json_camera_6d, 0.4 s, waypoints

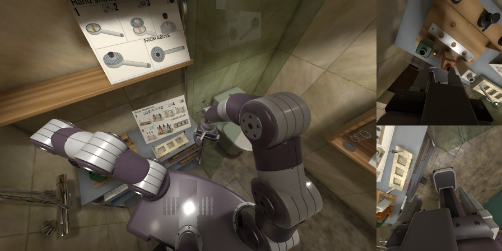R 90 87 683, 0 58 81, 94 28 -20, 94. L -562 223 746, 1 57 82, 59 -67 46, 48. Base. Camera 960, 0 -58 -81
{"right": {"position": [0.090, 0.087, 0.683], "rotation": [0.345, -0.764, 0.546, 0.939, 0.282, -0.199], "gripper": 0.094}, "left": {"position": [-0.562, 0.223, 0.746], "rotation": [-0.808, -0.480, 0.342, 0.589, -0.666, 0.458], "gripper": 0.048}, "base": [0.000, 0.000, 0.000]}

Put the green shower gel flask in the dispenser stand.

{"right": {"position": [0.090, 0.087, 0.682], "rotation": [0.345, -0.764, 0.545, 0.939, 0.281, -0.199], "gripper": 0.094}, "left": {"position": [-0.609, 0.279, 0.760], "rotation": [-0.929, -0.305, 0.210, 0.370, -0.757, 0.538], "gripper": 0.048}, "base": [0.000, 0.000, 0.000]}
